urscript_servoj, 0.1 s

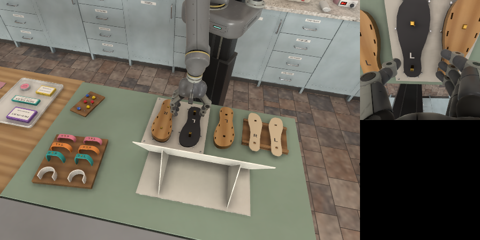R joints -12 47 9 134 82 -9 8, 381 119 91, 1 -2 -100, 38 -92 2, 90, tips 0 -58 176, 30 55 178, 0 55 178, -30 54 178. Torso joints 958. Base. Camera 1043 448 847, -58 -33 -75, -54 84 6
servoj([-0.2162, 0.8187, 0.1498, 2.3463, 1.4267, -0.1485, 0.1459])
rq_move(105)
set_thumb([0.000, -0.058, 0.176])
set_index([0.030, 0.055, 0.178])
set_middle([0.000, 0.055, 0.178])
set_ring([-0.030, 0.054, 0.178])
set_torso([0.958])
set_base([0.000, 0.000, 0.0000])

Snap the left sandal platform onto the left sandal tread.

servoj([-0.2923, 0.8329, 0.2308, 2.3561, 1.4145, -0.2170, 0.3246])
rq_move(107)
set_thumb([0.000, -0.058, 0.177])
set_index([0.030, 0.055, 0.179])
set_middle([0.000, 0.056, 0.178])
set_ring([-0.030, 0.055, 0.178])
set_torso([0.959])
